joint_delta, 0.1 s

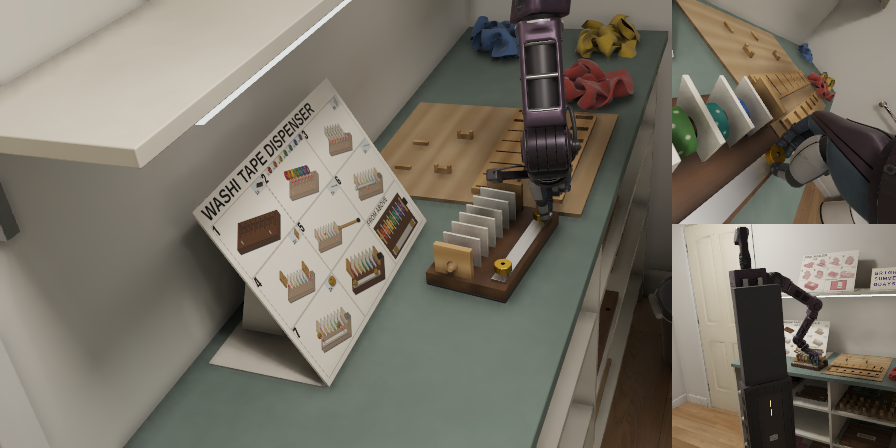R joints 2 62 -74 90 -144 73 0, 98 -417 45, -7 -1 -100, -63 -78 5, 16, tips 11 27 103, 18 58 106, 4 53 104, -8 36 47, -19 35 43. Torso joints 928. Base. Camera 847 486 785, -33 -78 -53, -87 47 -14

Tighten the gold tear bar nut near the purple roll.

R501499502500503499500485t505528486i499477491m501488494r500500500l500500500 B500500500
